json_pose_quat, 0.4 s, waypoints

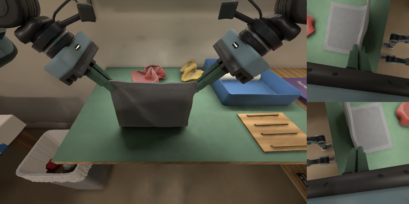R 478 -126 231, 11 53 -84, 99 -1 13, 3. L 476 115 227, 11 -53 -84, -99 -1 -12, 3. Base. Head 0 45. Camera 225 0 414, 71 0 -71, 0 -100 0
{"right": {"position": [0.478, -0.126, 0.231], "rotation": [0.150, -0.668, -0.689, -0.239], "gripper": 0.003}, "left": {"position": [0.476, 0.115, 0.227], "rotation": [0.150, 0.669, -0.689, 0.236], "gripper": 0.003}, "base": [0.000, 0.000, 0.000], "head": [0.000, 0.785]}

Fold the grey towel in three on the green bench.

{"right": {"position": [0.440, -0.126, 0.192], "rotation": [0.186, -0.680, -0.679, -0.204], "gripper": 0.000}, "left": {"position": [0.439, 0.115, 0.189], "rotation": [0.186, 0.678, -0.682, 0.201], "gripper": 0.004}, "head": [0.000, 0.782]}
